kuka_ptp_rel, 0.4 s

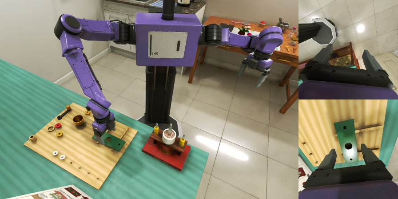R joints 122 41 30 99 -50 -61 -11, 512 -286 869, 0 0 -100, -90 44 0, 78. L joints 134 113 71 137 -15 -159 37, 290 409 1051, 0 0 -100, 87 50 0, 94. Torso joints 758. Base. Camera 978 -98 1553, -72 1 -69, 0 100 2

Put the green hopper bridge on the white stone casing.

R: PTP_REL {A1 -4.09, A2 -0.84, A3 0.36, A4 -1.48, A5 -2.69, A6 3.16, A7 -0.05}
L: PTP_REL {A1 0.07, A2 0.18, A3 -0.14, A4 0.06, A5 -0.14, A6 -0.01, A7 -0.10}
